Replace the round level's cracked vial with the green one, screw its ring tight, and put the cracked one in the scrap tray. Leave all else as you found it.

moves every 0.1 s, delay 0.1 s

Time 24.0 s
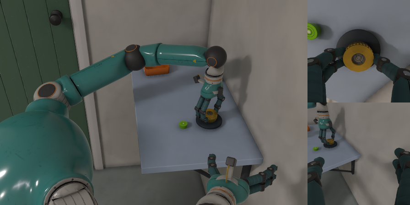C536 R548654393547525584588488454126t500425646i512574647m488574647e490699310 L546693492500600499571500570045t500532645i512470646m488470646e479650521

L500502501500448499500t500481495i500513498m500512498
L499501501500448499500
L499502501500448499500
L499502500500449499500
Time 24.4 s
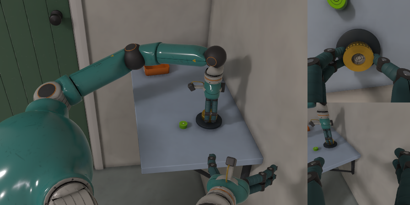C536 R548654393547525584588488454126t500425646i512574647m488574647e490699310 L546693492500600499502501600045t500532645i512469646m488470646e478649521

L499502500500458499500
L500502500500470500500t500486497i500510499m500510499
L500501500500485500500t500495499i500504499m500503499
L500501500501498500500t500501500i500499500m500499500
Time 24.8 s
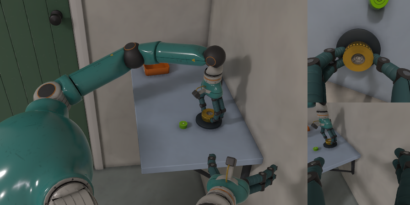C536 R548654393547525584588488454126t500425646i512574647m488574647e490699310 L546692492501600499443501582045t500532645i512469646m488470646e478648521

L500501500501512500500t500502500i500498500m500498500
L500500500501524501500t500503500i500497500m500497500
L500499500501537501500t500503500i500497500m500496500
L500499500501546501500t500503500
